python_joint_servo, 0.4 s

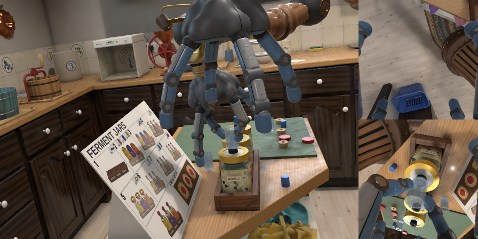R joints -2 24 -20 71 7 -111 84, 615 -109 190, -27 -12 -95, 45 -89 -1, 28, tips 0 -25 179, 116 0 177, 0 23 179, -117 0 177. L joints -12 27 10 89 -5 -116 90, 712 193 344, 0 0 -100, 0 -100 0, 195, tips 0 110 179, 110 0 179, 0 -110 179, -110 0 179. Torso joints 690. Base. Camera 912 736 491, -19 -94 -26, -96 24 -14
right.servo_j([-0.039, 0.420, -0.347, 1.244, 0.119, -1.938, 1.469])
right.gripper.move(0.028)
right.move_thumb(0.000, -0.025, 0.179)
right.move_index(0.116, 0.000, 0.177)
right.move_middle(0.000, 0.023, 0.179)
right.move_ring(-0.117, 0.000, 0.177)
left.servo_j([-0.207, 0.472, 0.180, 1.557, -0.092, -2.019, 1.578])
left.gripper.move(0.195)
left.move_thumb(0.000, 0.110, 0.179)
left.move_index(0.110, 0.000, 0.179)
left.move_middle(0.000, -0.110, 0.179)
left.move_ring(-0.110, 0.000, 0.179)
torso.move(0.690)
base.move(0.000, 0.000, 0.000)

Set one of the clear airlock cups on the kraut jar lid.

right.gripper.move(0.040)
right.move_thumb(0.000, -0.032, 0.179)
right.move_index(0.122, 0.000, 0.174)
right.move_middle(0.000, 0.031, 0.179)
right.move_ring(-0.122, 0.000, 0.174)
